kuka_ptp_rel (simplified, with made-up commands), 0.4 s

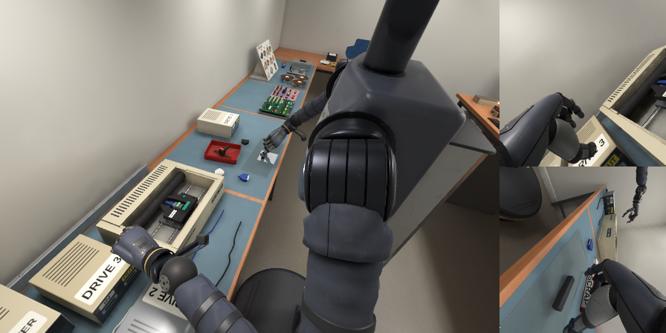R joints -14 72 -34 65 -11 51 -4, 344 -525 49, 64 -1 -77, 1 100 0, 66, tips 15 -9 124, 15 102 125, 6 43 74, -10 41 66, -21 39 59. L joints -18 36 -8 116 6 -20 21, 487 260 182, 57 -7 -82, -78 26 -56, 31, tips 15 -15 125, 15 -79 126, 6 -43 75, -10 -40 66, -22 -39 60. Torso joints 865. Base. Camera 130 491 764, 21 -74 -63, -93 -35 10

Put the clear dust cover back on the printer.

R: PTP_REL {A1 0.15, A2 -0.10, A3 -0.08, A4 -0.09, A5 -0.13, A6 -0.02, A7 0.05}
R: GRIP(66.3)
L: PTP_REL {A1 -0.05, A2 0.13, A3 0.08, A4 0.01, A5 0.15, A6 0.04, A7 0.01}
L: GRIP(30.5)
